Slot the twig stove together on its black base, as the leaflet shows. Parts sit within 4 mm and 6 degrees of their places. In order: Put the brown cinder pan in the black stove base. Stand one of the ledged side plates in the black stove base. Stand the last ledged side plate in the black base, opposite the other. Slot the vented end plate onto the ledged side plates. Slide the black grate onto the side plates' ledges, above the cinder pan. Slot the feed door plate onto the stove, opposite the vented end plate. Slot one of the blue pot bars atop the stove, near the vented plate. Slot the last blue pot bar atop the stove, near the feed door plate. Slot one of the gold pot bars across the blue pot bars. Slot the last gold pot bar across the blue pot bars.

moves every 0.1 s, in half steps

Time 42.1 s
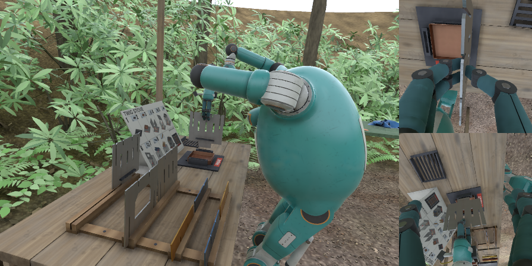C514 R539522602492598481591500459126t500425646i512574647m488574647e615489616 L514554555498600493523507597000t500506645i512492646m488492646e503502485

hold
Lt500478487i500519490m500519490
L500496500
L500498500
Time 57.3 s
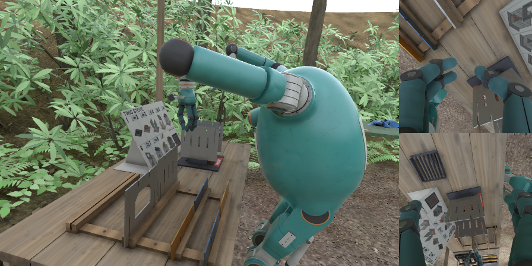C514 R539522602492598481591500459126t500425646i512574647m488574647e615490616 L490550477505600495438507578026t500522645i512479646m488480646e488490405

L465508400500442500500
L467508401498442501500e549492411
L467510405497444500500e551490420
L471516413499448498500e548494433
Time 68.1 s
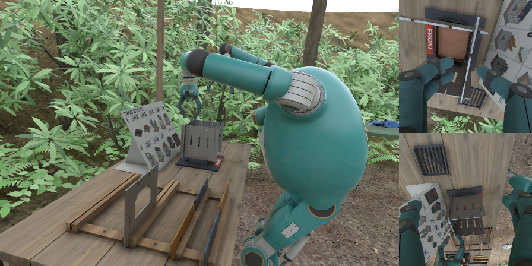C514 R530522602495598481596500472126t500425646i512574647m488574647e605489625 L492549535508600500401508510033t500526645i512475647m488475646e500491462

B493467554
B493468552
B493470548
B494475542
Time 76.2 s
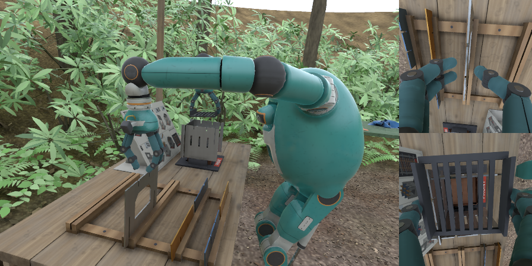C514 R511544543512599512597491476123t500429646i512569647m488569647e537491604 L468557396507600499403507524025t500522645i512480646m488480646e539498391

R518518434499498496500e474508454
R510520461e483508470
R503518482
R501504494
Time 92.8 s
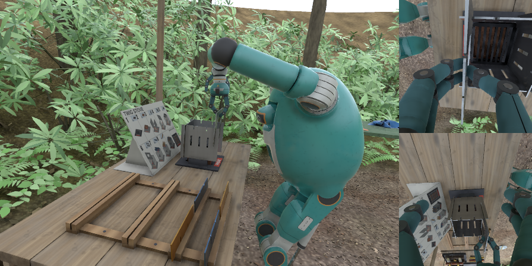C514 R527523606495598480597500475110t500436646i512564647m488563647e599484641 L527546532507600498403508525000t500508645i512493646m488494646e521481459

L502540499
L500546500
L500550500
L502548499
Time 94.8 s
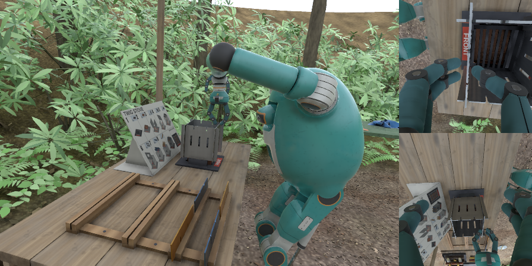C514 R527523606495598480597500475110t500436646i512564647m488563647e599484641 L528554531507600498403507525015t500518645i512485646m488486646e520484456

L494456423t500502501i500496501
L493484408
L492508398m500499500
L494520397
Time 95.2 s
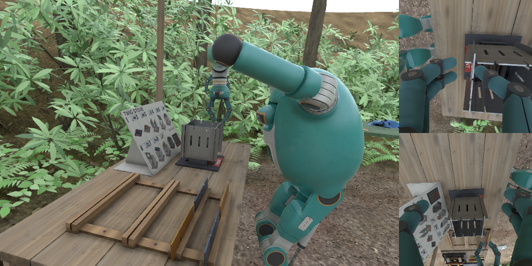C514 R527523606495598480597500475110t500436646i512564647m488563647e599484641 L526547510507600498403507525026t500522646i512479647m488480646e521481437

L494530397
L492534398
L494536400e531516408
L492536398e540512409
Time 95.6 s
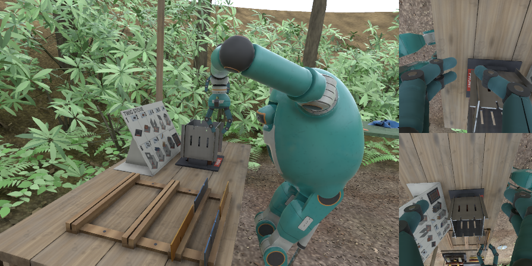C514 R527523606495598480597500475110t500436646i512564647m488563647e599484641 L524553490507600498403507525026t500522646i512479647m488479646e526485415

L492536398e547514408
L494536397e553514413
L494534397
L492532398500500500500
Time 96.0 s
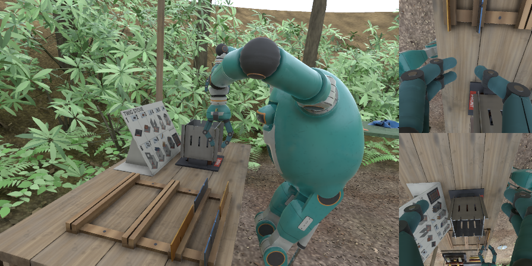C514 R527523606495598480597500475110t500436646i512564647m488563647e599483641 L522562465507600498403507525026t500522646i512479647m488479646e538488395

L494532397
L493532395
L493530395
L493530395
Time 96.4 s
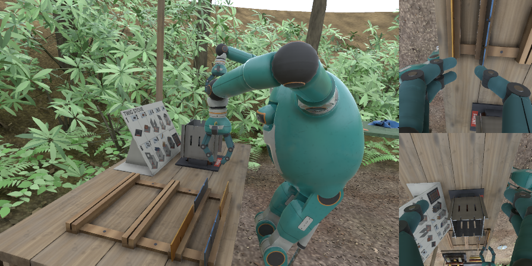C514 R527523606495598480597500475110t500436646i512564647m488563647e599483641 L521568445507600499403507525026t500522646i512479647m488479646e554490381

L493528395
L493528395
L493528395
L493526395
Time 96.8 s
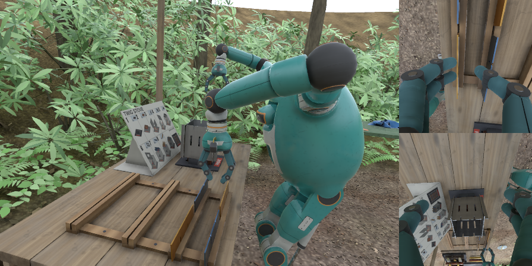C514 R527523606495598480597500475110t500436646i512564647m488563647e599483641 L519575422507600499403507525026t500522646i512479647m488479646e568491374

L493524395
L491524394
L493522393
L494520400
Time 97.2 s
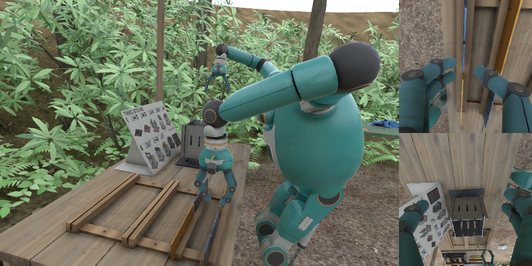C514 R527523606495598480597500475110t500436646i512564647m488563647e599483641 L517581396507600499403507525026t500522646i512479647m488479646e576490371

L495528424
L496534454
L498524478
hold
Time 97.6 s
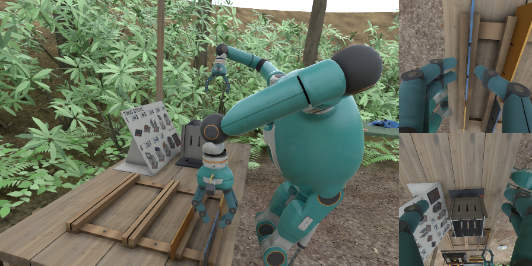C514 R527523606495598480597500475110t500436646i512564647m488563647e599483641 L516586384507600499403507525026t500522646i512479647m488479646e576491371

L500500500
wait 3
L498500501
hold
L498500501
hold
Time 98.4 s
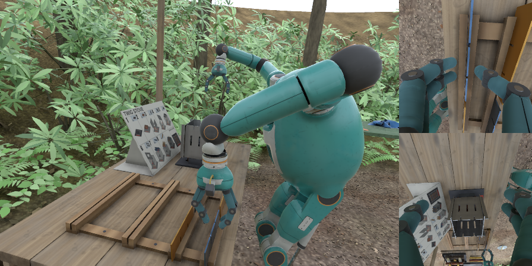C514 R527523606495598480597500475110t500436646i512564647m488563647e599483641 L516587384507600498403507525026t500522646i512479647m488479646e576491371

hold
hold
L500520500t500494500i500506500m500504501
L500538500
L499544498t500494500i500506500m500505500e477510506
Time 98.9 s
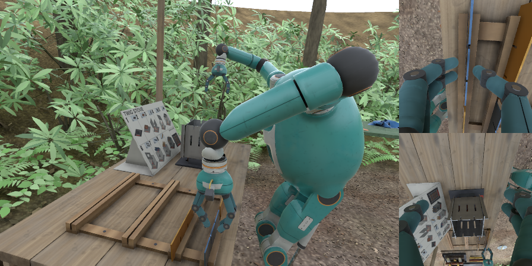C514 R527523606495598480597500475110t500436646i512564647m488563647e599483641 L516591384507600498403507525019t500518646i512483647m488481647e574493371

L499538498t500494500i500506500m500506500
L498522501t500494500i500506500m500506500
Lt500494500i500506500m500506500
Lt500494500i500506500m500506500
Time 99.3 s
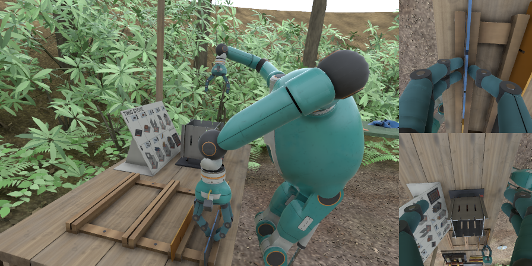C514 R527523606495598480597500475110t500436646i512564647m488563647e599484641 L516596384507600498403507525006t500511646i512489647m488488647e571494372

Lt500494500i500506500m500506500
Lt500498500i500503500m500506500
Lt500494497i500506497m500504498
Lt500485491i500513493m500511494
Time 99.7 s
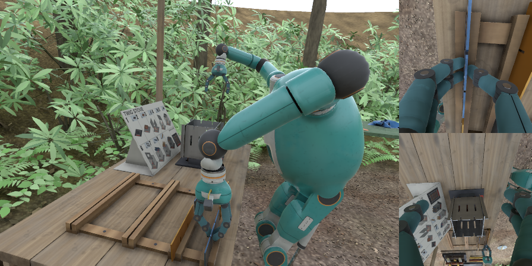C514 R527523606495598480597500475110t500436646i512564647m488563647e599484641 L516596384507600498403507525000t500509646i512492648m488492648e571494372

Lt500476486i500519490m500517491
Lt500476485i500520489m500518490
Lt500476486
hold
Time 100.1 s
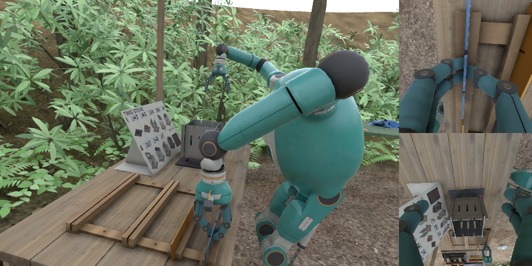C514 R527523606495598480597500475110t500436646i512564647m488563647e599484641 L516596384507600498403507525000t500507645i512493647m488493646e571494372

hold
L498482501t500477486
L498462501
L498436504
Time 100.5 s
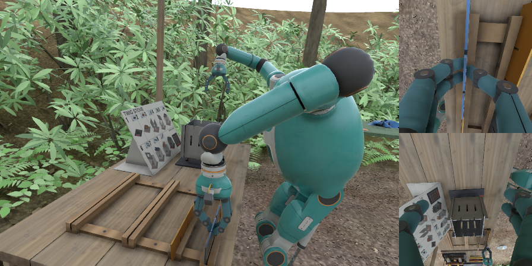C514 R527523606495598480597500475110t500436646i512564647m488563647e599484641 L516592384507600498403507525000t500507645i512493647m488493646e573493371

L500420510
L498412520
L495414532
L494428553
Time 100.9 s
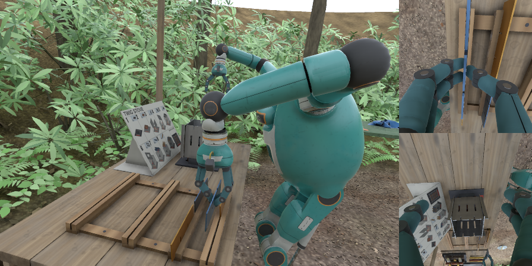C514 R527523606495598480597500475110t500436646i512564647m488563647e599484641 L515572390506600498403507525000t500507645i512493647m488493646e579488371

L492446573
L490466590
R500500500 L489478601
L489480604
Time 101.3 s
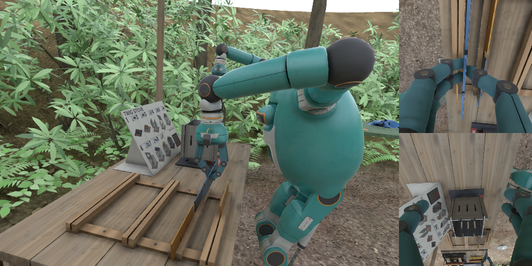C514 R527523606495598480597500475110t500436646i512564647m488563647e599484641 L513565410507600498403507525000t500507645i512493647m488493646e573488373

L489478607e439498523
L489474607502498499500e434494530
L489472604e435492534
L492472604
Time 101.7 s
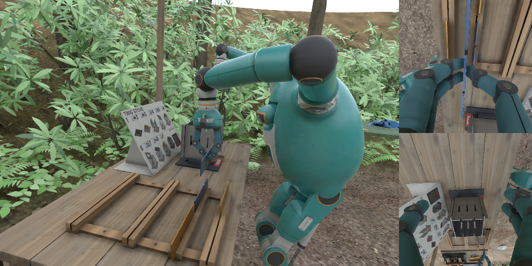C514 R527523606495598480597500475110t500436646i512564647m488563647e599483641 L512560430507600498403507524000t500507645i512493647m488493646e559488379

L490468603500500500500
L489466604
L489466604
L489468604
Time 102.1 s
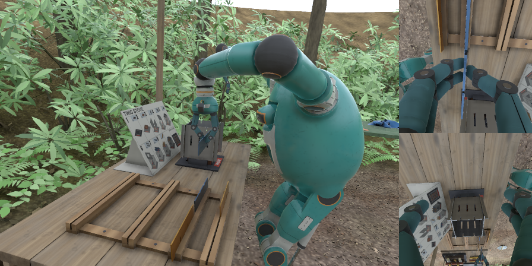C514 R527523606495598480597500475110t500436646i512564647m488563647e599483641 L509553453507600498403508524000t500507645i512493647m488493646e543486390

L490470603e440484572
L489470604e443482579
L489470604e448484583
L489474604e452488587
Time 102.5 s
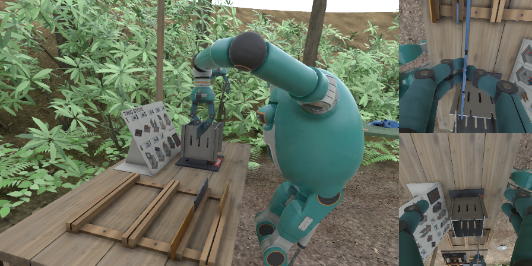C514 R527523606495598480597500475110t500436646i512564647m488563647e599483641 L507547476508600498403508524000t500507645i512493647m488493646e531483408

L490476606e458490591
L490480606e463494594
L490480606e471492598
L490484606e478492600
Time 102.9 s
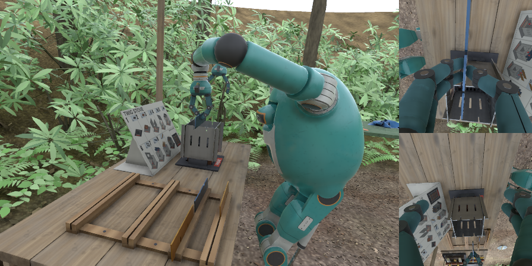C514 R527523606495598480597500475110t500436646i512564647m488563647e599483641 L505541502508600498403508524000t500507645i512493647m488493646e522481429

L489488607501498502500
L489496601
L489496598
L492502592
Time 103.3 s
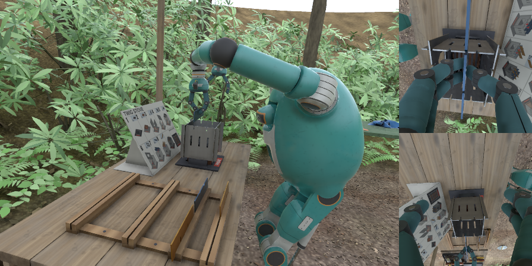C514 R527523606495598480597500475110t500436646i512564647m488563647e599484641 L503541524508600498403508523000t500507645i512493647m488493646e520482451

L494506582
L495516563
L494524546
L496526527
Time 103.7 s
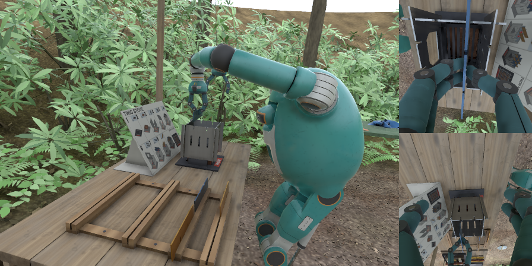C514 R527523606495598480597500475110t500436646i512564647m488563647e599484641 L502544537508600498403508523000t500507645i512493647m488493646e521485467

L497520513
L501510504
L501502502
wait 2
L500500500
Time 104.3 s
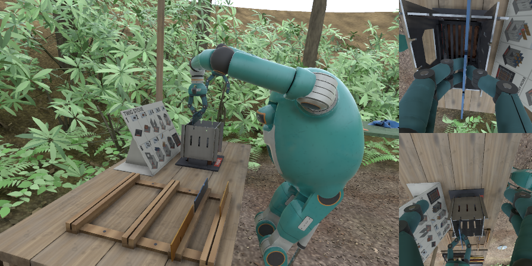C514 R527523606495598480597500475110t500436646i512564647m488563647e599483641 L502547538508600499403508523000t500507645i512493647m488493646e521487468

L502504499498500501500
L503508497
L503508500
L502508499
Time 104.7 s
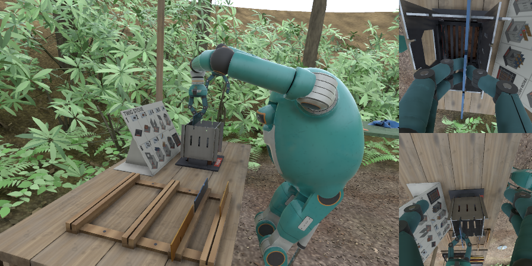C514 R527523606495598480597500475110t500436646i512564647m488563647e599484641 L502548538507600498403507523000t500507645i512493647m488493646e521487468

L500510500
L499510498
L500508500
L500508500
